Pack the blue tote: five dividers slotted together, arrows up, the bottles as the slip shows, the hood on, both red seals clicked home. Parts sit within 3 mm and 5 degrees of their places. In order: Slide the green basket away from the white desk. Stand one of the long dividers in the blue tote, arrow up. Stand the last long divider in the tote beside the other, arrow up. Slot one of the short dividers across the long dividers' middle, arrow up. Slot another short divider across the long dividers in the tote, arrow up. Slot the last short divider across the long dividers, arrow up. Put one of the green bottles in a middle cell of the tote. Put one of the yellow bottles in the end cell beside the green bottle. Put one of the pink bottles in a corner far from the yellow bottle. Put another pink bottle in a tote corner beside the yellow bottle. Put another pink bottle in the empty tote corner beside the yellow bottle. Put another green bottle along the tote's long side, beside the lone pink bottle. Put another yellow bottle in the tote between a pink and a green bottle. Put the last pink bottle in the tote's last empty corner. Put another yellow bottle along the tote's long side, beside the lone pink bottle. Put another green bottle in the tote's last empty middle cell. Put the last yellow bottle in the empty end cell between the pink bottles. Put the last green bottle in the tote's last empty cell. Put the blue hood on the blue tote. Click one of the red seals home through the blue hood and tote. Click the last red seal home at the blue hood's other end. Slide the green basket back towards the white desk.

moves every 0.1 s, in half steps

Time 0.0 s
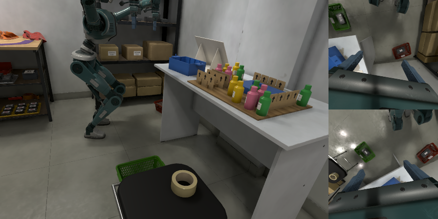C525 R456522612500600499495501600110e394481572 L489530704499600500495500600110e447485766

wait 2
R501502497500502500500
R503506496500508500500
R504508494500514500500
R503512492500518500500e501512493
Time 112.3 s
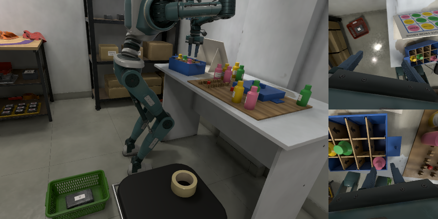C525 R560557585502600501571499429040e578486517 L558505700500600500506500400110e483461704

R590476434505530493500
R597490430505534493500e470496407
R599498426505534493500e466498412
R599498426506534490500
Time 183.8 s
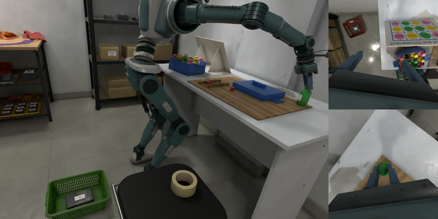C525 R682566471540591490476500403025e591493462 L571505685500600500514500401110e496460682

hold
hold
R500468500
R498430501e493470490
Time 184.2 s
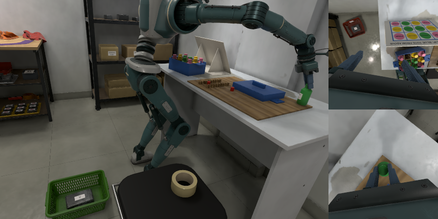C525 R682565471539591490476500403025e590493462 L571505685500600500514500401110e496460682

R496394506500498500500
R489382517500496500500
R472392541500488500500
R451416566500480500500
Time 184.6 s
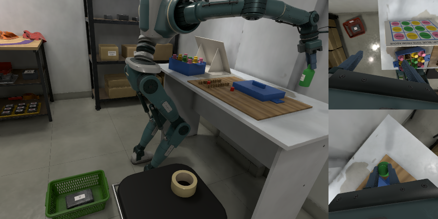C525 R678540477540591493482500402025e586485458 L571505685500600500514500401110e496460682

R435450587498476501500
R426478601500472500500
R422496607500470500500e479498481
R422500605500470500500e488496490
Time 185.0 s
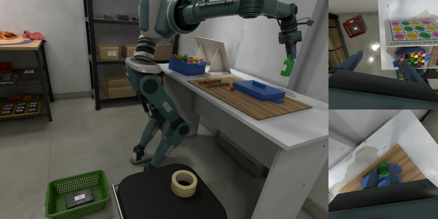C525 R665536494541591499499500400025e581484452 L571505685500600500514500401110e496460682

R421500608501470502500e497494499
R421502608501470502500
R421502608501470502500
R420502606501470502500
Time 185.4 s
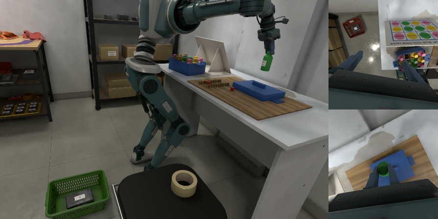C525 R646536519540591509522500403025e581483453 L571505685500600500514500401110e496460682

R419502609501470502500e522480525
R421502608501470502500e527472535
R420500606500470500500
R419500605500470500500
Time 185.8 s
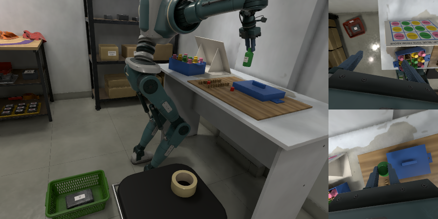C525 R630536541537591517543499410025e586478460 L571505685500600500514500401110e496460682

R420500606501470502500
R420500606501470502500e539470572
R420500606501470502500e537468577
R419500605503470501500e535472585
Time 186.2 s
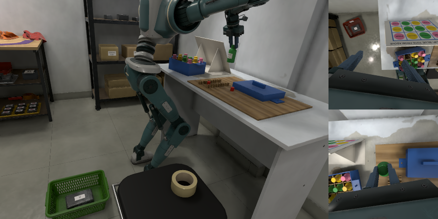C525 R613536564532592524561500421025e594472475 L571505685500600500514500401110e496460682

R421500604503470501500e531476592
R421500604500470500500e528478603
R419500605500470500500e522482608
R419500605501470502500e515488609
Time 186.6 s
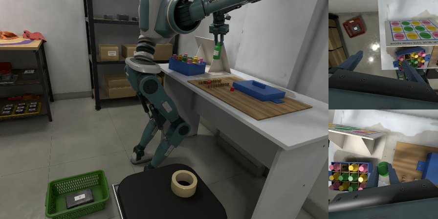C525 R596536585526592531577499436025e600467496 L571505685500600500514500401110e496460682

R421498604503470501500e507490609
R420498602503472501500e498492611
R420500602500472500500e492498612
R420500602500470500500e486504608
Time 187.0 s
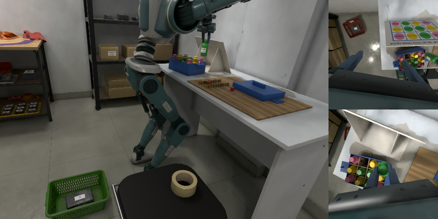C525 R579536607519592535588499453025e600466520 L571505685500600500514500401110e496460682

R420498602503470501500e478508606
R424498597503472501500e473510597
R438498581500476500500e473510579
R455498561500482500500
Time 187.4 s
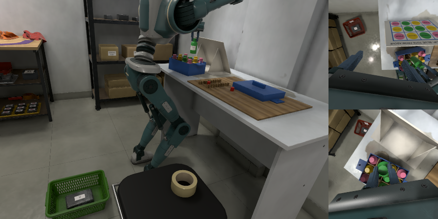C525 R564536626512592538596500471025e594468540 L571505685500600500514500401110e496460682

R476498532
hold
hold
hold
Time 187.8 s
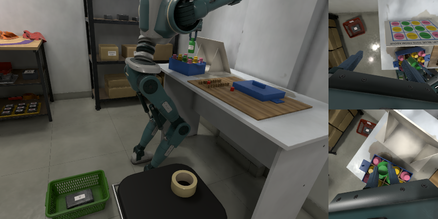C525 R562536628511592539596500473025e593469544 L571505685500600500514500401110e496460682

hold
hold
R502526499502500499500
R503550501501500497500
R500556500
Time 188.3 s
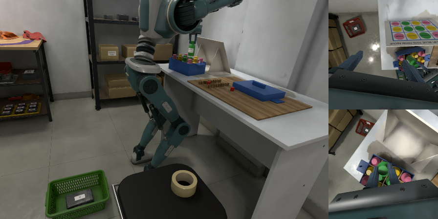C525 R563543629512591539596499473025e593471545 L571505685500600500514500401110e496460682

R500546500
R500536500
R500528500
R500522500
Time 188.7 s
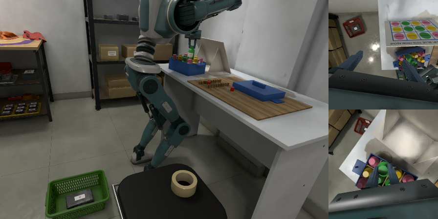C525 R563550629512591539596499473025e593475547 L571505685500600500514500401110e496460682

R497522499
R499524498
R500526500
R500538500
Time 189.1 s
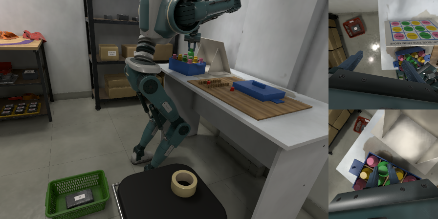C525 R563556629512591539596499473025e594478548 L571505685500600500514500401110e496460682

R500550500
R500556500e499526512
R500552500500500500515
R500532500
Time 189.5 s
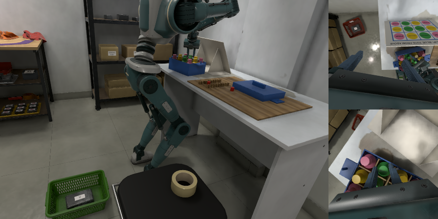C525 R563566629512591539596499473031e593484551 L571505685500600500514500401110e496460682

hold
R500500500
hold
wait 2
R503466496
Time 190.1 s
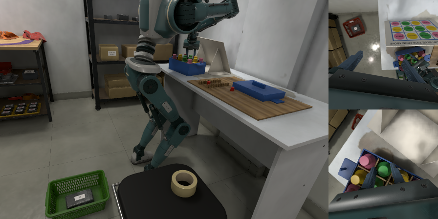C525 R563567628512591539596499473040e593485551 L571505685500600500514500401110e496460682

R510434488500498500500
R531436455496492502500
R551460420492486502504e535462410
R565482399490484503500e536472391
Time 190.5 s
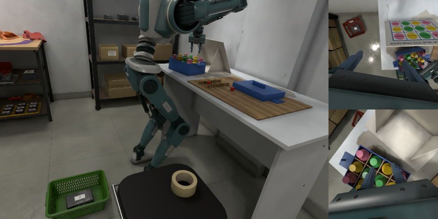C525 R570555617509593537598499479044e598477540 L571505685500600500514500401110e496460682

R569494393490482503500e531486385
R569502390489482501500e526496379
R571502389487482502500e516498382
R571502389487480502500
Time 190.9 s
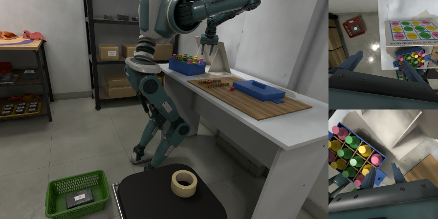C525 R585555594503595530600499492044e604475515 L571505685500600500514500401110e496460682

R571502389487480500500
R571502389488482499500
R571500389488482499500
R572500391488482499500e476506405
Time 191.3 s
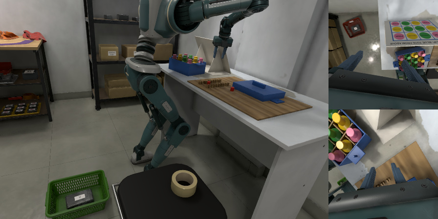C525 R600555571499597523600499506044e602477491 L571505685500600500514500401110e496460682

R574500390488482499500e471506414
R574500390487482497500e470508423
R571500389487482497500
R572498391487482497500
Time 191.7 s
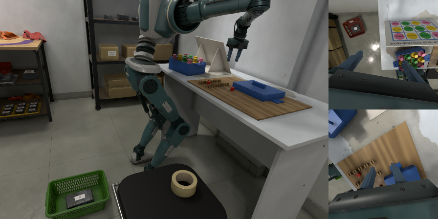C525 R615555548498599515598500519044e596479473 L571505685500600500514500401110e496460682

R574500390487482497500
R574500390487482497500
R574500390489482497500e474506462
R573498393488482495500
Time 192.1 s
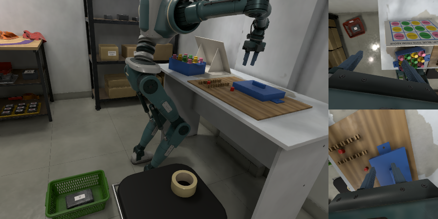C525 R630555525498600507595500531044e590482463 L571505685500600500514500401110e496460682

R570498396488482495500
R559500414489486497500
R543500435492490497500
R525498465
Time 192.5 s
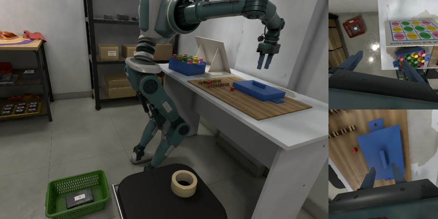C525 R641555509499600501592500540044e587484459 L571505685500600500514500401110e496460682

hold
hold
hold
R501526502500498500488
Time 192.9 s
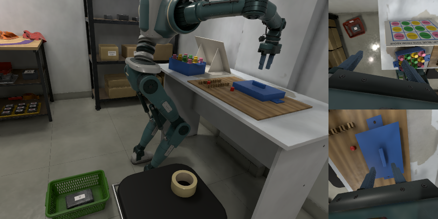C525 R641555508500600500592500540043e587484459 L571505685500600500514500401110e496460682

R499550503e505524502
R498568501500498500500e510528506
R498570501
R499566503
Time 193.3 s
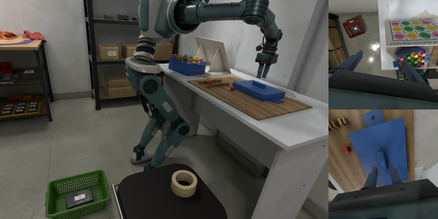C525 R641569508499600500591500541032e589489460 L571505685500600500514500401110e496460682

R499558503
R498550501
R500542500499500498475
R500526500
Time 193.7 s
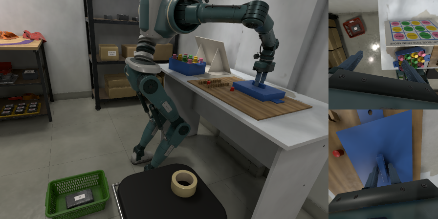C525 R641579509500600500591500541024e591492463 L571505685500600500514500401110e496460682

R500512500
R500502500
hold
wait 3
R500466500
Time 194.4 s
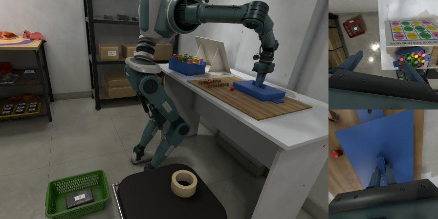C525 R641579509500600500591500541016e591493463 L571505685500600500514500401110e496460682

R498430501
R491396509e481466481
R477384516500498500500e478464480
R457390534e480468483
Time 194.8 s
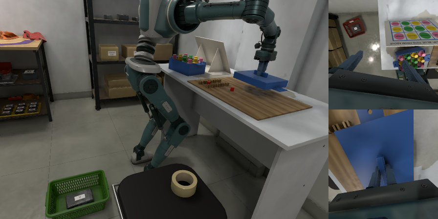C525 R640564510501600500591499542015e588487459 L571505685500600500514500401110e496460682

R435410549501496502500e486476489
R417438561e495482498
R405462569500496500500e500482504
R399482574500494500500
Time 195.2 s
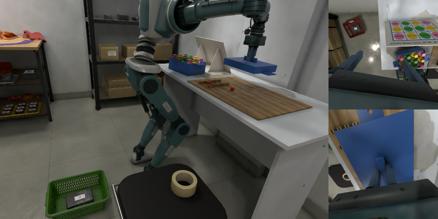C525 R623547522501600500590499544015e586482458 L571505685500600500514500401110e496460682

R396494578501494502500
R398498582501496502500
R402500584501496502500
R406500589501494502500e543468575
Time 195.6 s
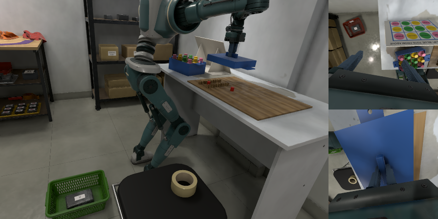C525 R602546538501600500588499547015e591479466 L571505685500600500514500401110e496460682

R411500593501494502500e546464593
R413500598501494502500e545466610
R417500601501494502500e539472624
R423500605501494502500e530474633
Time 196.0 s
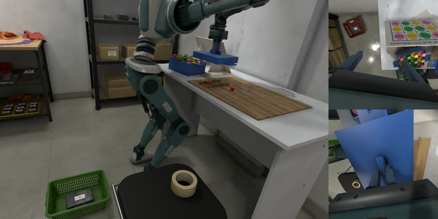C525 R586546555501600500587500550015e600472488 L571505685500600500514500401110e496460682

R428498609
R434498613501496502500
R438500615501494502500
R442500620503494501500
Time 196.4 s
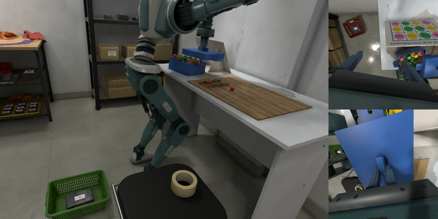C525 R571546580501600499585500553015e602469517 L571505685500600500514500401110e496460682

R442500620503496501500
R446498618501496502500e466506621
R448498612501496502500e458508611
R456500594503496501500e462510587
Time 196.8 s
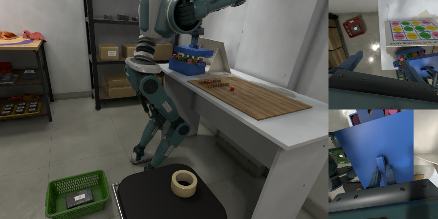C525 R561546602500600499583500556015e595471542 L571505685500600500514500401110e496460682

R466500569503496501500e468510564
R483498540
hold
R499500503
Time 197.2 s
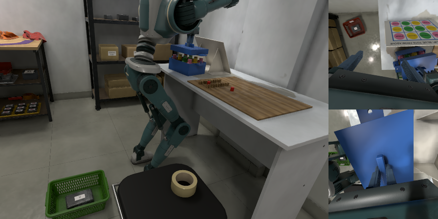C525 R555546614500600500582500557015e590472551 L571505685500600500514500401110e496460682

hold
hold
hold
R499524503
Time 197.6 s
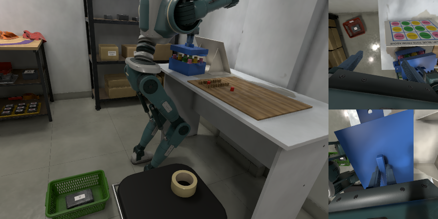C525 R555546614500600500582500557015e590472551 L571505685500600500514500401110e496460682

R498550505
R497554504
R499542503
R500532500
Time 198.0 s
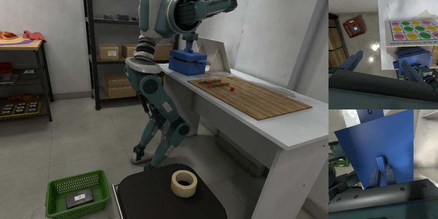C525 R555557615500600500582500557015e590477553 L571505685500600500514500401110e496460682

R500528500500500500514
R500516500
R500506500
hold
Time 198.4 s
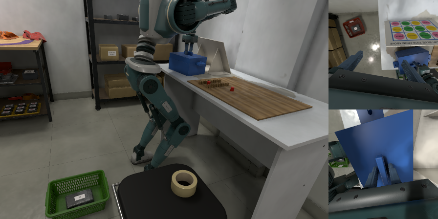C525 R555560614500600500582500558029e590479554 L571505685500600500514500401110e496460682

hold
hold
R501464497
R505432488
R524434454499498498500
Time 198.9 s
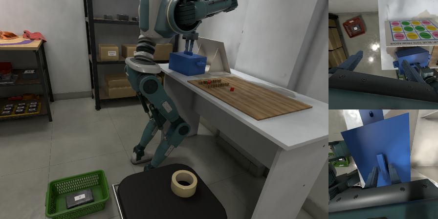C525 R555553614500600500582500558029e591476552 L571505685500600500514500401110e496460682

R542462415499494498510
R555486393500492500500
R558500385500492500500e541488382
R556508381498492501500e533492375
